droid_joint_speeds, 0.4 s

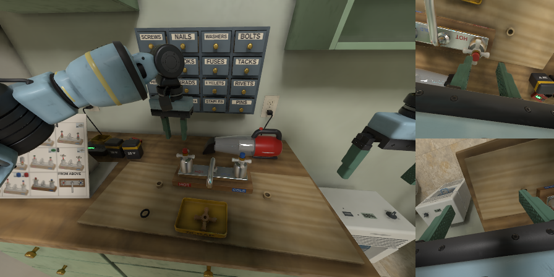R joints 140 58 -88 109 -68 108 -126, 425 -302 245, -1 0 -100, 0 100 0, 110. L joints 132 27 -89 78 104 -103 52, 554 159 223, 0 1 -100, 1 100 1, 41. Torso joints 432. Base. Head 7 32. Camera 189 11 453, 84 11 -54, 12 -99 0

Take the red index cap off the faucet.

[0.00, 0.00, 0.00, 0.00, 0.00, 0.00, 0.00, 0.00, -0.09, -0.14, -0.02, -0.16, -0.07, 0.07, -0.03, 0.72, 0.000, 0.000, 0.000, 0.000, 0.00, 0.00]
